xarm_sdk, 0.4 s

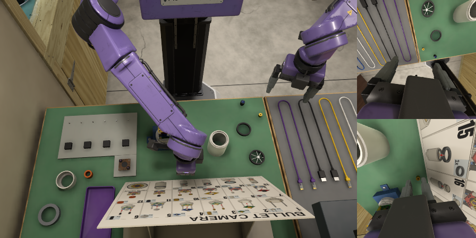R 600 -53 39, -1 0 -100, 100 -8 -1, 26. L 441 253 174, 0 0 -100, -39 -92 0, 94. Base. Camera 833 -86 796, -46 3 -89, 6 100 0
right.set_servo_cartesian([600.3, -53.1, 39.1, -179.4, 0.1, 85.6])
right.set_gripper_position(238)
left.set_servo_cartesian([440.8, 252.5, 174.2, -179.8, -0.1, -22.7])
left.set_gripper_position(850)
base.move(0.0, 0.0, 0.0)

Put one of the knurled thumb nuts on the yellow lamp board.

right.set_servo_cartesian([604.6, -50.3, 33.6, -179.9, 0.1, 89.5])
left.set_servo_cartesian([440.3, 252.4, 174.2, -179.8, -0.1, -22.7])
